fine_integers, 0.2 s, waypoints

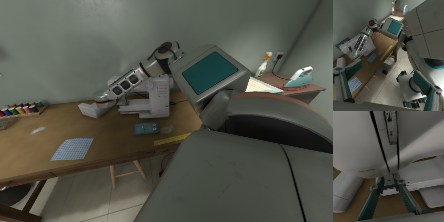R 764 -471 108, 49 -66 -57, -80 -59 0, 28. L 351 42 549, -10 -78 -62, -92 32 -24, 144. Camera 168 -74 521, 42 -68 -61, -85 -53 0
76359,-47068,10846,22046,-11122,11450,2775,35100,4209,54857,12850,-20477,8963,14400

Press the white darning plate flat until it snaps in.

76359,-47069,10444,22043,-11122,11457,2770,35116,4205,54859,12851,-20472,8962,14400
